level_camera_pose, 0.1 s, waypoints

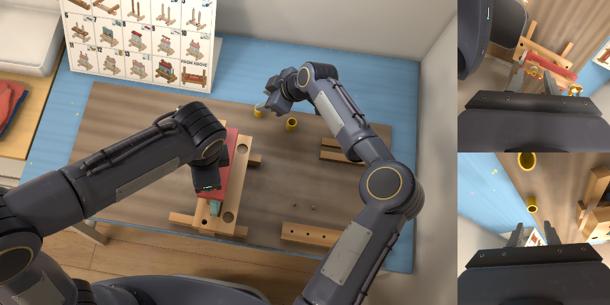R 82 1059 541, -45 87 21, -42 0 -91, 42. L -53 857 272, 0 100 0, -16 0 99, 41. Base. Camera 1166, -1 94 35, 100 1 0
R521765385455587521458500409042 L487714318500600500484500599041 B500500500

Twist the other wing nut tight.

R520765385455587522456500410042 L487714318501600499456501590041 B500500501
